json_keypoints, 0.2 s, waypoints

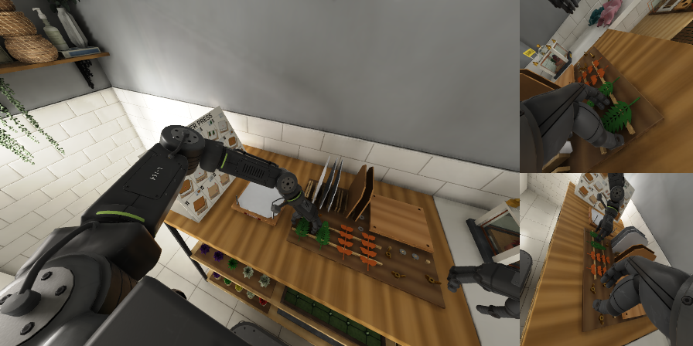R 382 -301 985, 0 0 -100, 54 84 0, 30, tips 13 18 105, 19 61 105, 5 60 106, -9 34 55, -18 33 50. L 482 36 847, 1 0 -100, -2 100 0, 56, tips 13 -5 104, 20 -74 106, 5 -74 105, -8 -34 55, -18 -33 50. Base. Head 26 43. Camera 128 35 1399, 66 32 -68, 44 -90 0
{"right": {"points": [381.9, -300.5, 1105.2, 368.9, -321.6, 985.2, 395.8, -279.4, 985.2], "thumb": [12.8, 17.9, 104.5], "index": [19.5, 60.8, 105.1], "middle": [4.9, 60.3, 105.7], "ring": [-8.7, 33.9, 55.2], "little": [-17.7, 33.1, 49.7]}, "left": {"points": [481.0, 36.0, 966.8, 481.0, 74.0, 846.8, 482.3, -2.1, 846.8], "thumb": [12.8, -5.0, 104.4], "index": [19.7, -73.9, 105.6], "middle": [5.5, -73.7, 105.2], "ring": [-8.5, -33.8, 55.4], "little": [-17.9, -33.1, 49.9]}, "base": [0.0, 0.0, 0.000], "head": [0.452, 0.750]}

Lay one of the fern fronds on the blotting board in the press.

{"right": {"points": [381.9, -300.6, 1105.3, 369.0, -321.7, 985.2, 395.9, -279.5, 985.4], "thumb": [12.9, 18.0, 104.5], "index": [19.5, 61.3, 105.6], "ring": [-8.8, 33.8, 55.1], "little": [-17.3, 33.1, 49.9]}, "left": {"points": [480.5, 35.9, 962.8, 480.7, 74.0, 842.8, 482.1, -2.2, 842.8], "thumb": [12.7, -5.4, 104.5], "index": [19.8, -73.7, 105.6], "middle": [5.5, -73.6, 105.2], "ring": [-8.4, -33.9, 55.1], "little": [-17.6, -33.2, 49.9]}}
